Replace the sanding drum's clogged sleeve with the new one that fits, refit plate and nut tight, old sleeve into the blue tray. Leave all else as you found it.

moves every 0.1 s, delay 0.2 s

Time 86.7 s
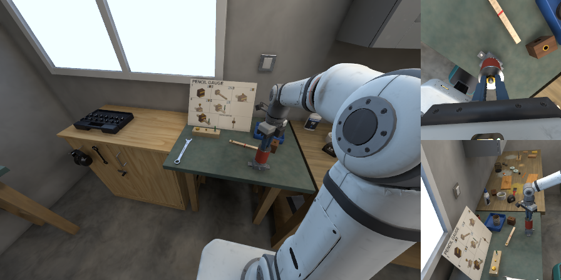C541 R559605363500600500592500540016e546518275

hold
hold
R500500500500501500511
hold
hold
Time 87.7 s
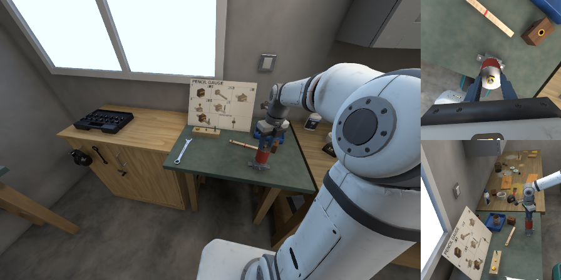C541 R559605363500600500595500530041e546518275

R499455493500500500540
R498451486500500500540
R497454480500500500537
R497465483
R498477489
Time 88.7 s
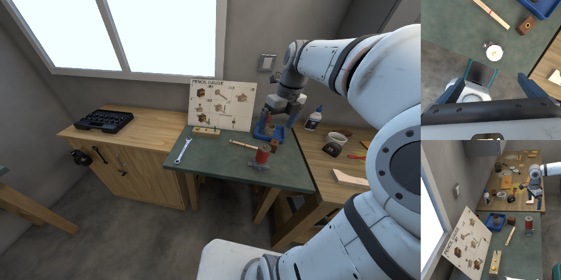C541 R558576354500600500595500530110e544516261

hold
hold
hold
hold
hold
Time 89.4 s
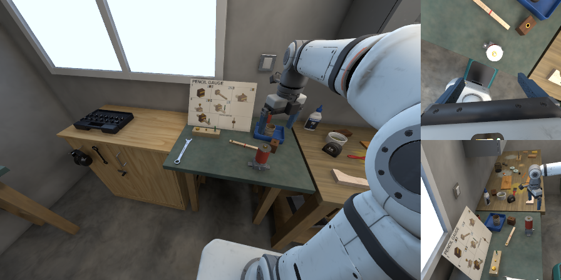C541 R558576354500600500595500530110e544516262

done
